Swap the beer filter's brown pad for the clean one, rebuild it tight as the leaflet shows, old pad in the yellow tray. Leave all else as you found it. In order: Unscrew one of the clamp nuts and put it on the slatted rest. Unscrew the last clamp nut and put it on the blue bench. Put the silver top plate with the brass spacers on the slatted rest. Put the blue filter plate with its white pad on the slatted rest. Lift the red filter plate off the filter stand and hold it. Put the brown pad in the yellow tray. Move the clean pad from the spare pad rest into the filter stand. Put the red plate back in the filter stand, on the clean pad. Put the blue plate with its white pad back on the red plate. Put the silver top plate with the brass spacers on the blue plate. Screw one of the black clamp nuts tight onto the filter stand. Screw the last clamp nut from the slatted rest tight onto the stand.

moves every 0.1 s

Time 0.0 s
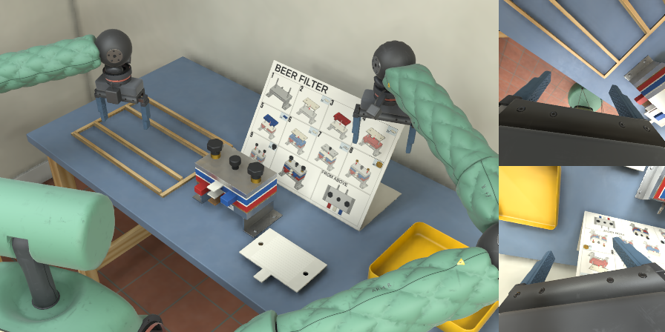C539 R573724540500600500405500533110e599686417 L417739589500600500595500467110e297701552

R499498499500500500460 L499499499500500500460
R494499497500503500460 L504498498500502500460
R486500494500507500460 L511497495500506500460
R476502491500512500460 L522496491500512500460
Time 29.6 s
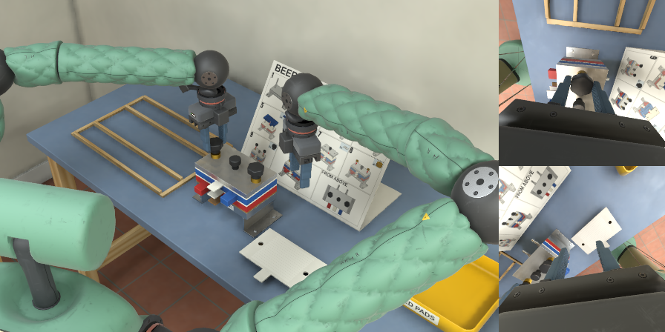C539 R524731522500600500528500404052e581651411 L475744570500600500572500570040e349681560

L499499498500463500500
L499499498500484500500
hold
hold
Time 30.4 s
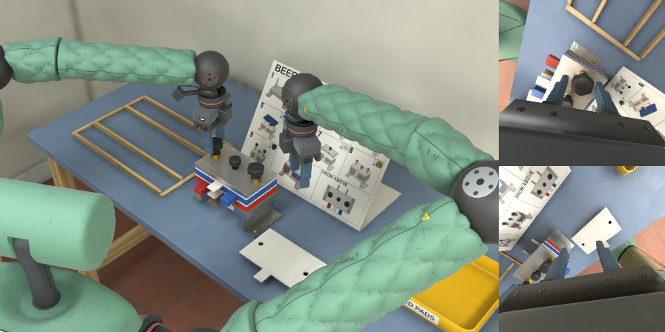C539 R525731522500600500528500404052e581651411 L475744570500600500545500589050e349679559

L499498500500501500500
L499498500500518500500e504508504
L499499499500540500500
L498499499500551500500e503520508
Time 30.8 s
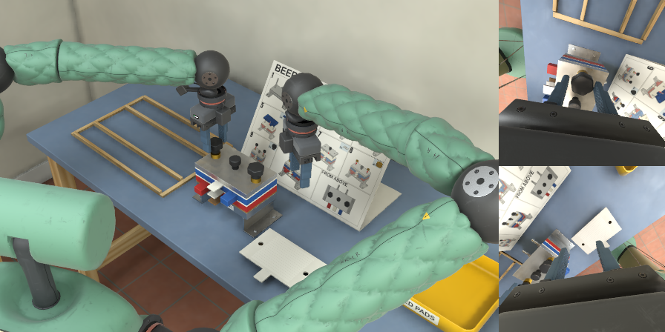C539 R525731522500600500528500404052e581651411 L475744570500600500575500567047e349681560

L498499500500554500500
L499499500500555500500e503519507
L499499499500555500500
L499498499500554500500e504519507
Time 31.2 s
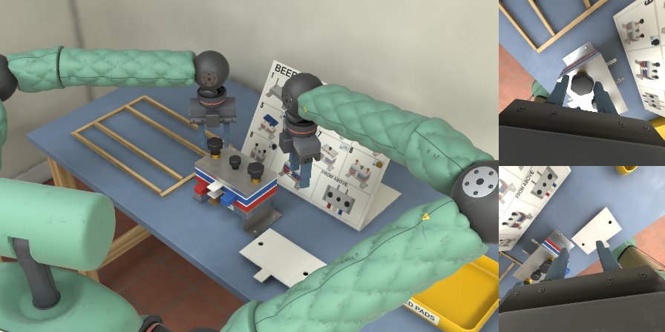C539 R524731522500600500528500404052e581651411 L475744570500600500600500502047e349688563

L499499499500554500500
L499499499500554500500e504518506
L498499500500554500500
L498498500500555500500e504514504
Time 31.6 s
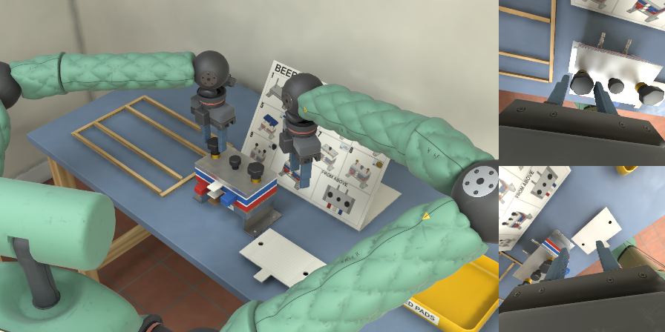C539 R525731522500600500528500404052e581651411 L475744570500600500564500423047e349695565

L499499499500554500500
L499499499500555500500
L499499499500554500500e506517505
L499498500500554500500
